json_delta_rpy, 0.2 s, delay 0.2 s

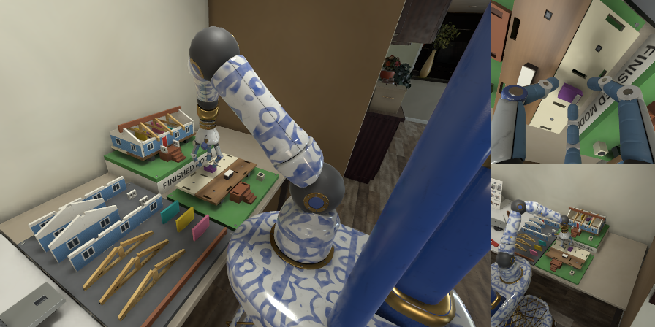R 496 -189 106, 3 0 -100, 100 0 3, 48, tips 0 -32 147, 27 16 146, -28 16 147. Base. Camera 28 415 558, 38 -77 -51, -88 -48 7

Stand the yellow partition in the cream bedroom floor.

{"arm": {"position": {"x": -14.0, "y": 43.3, "z": -1.7}, "rotation": {"roll": -0.1, "pitch": 0.4, "yaw": 0.0}}}
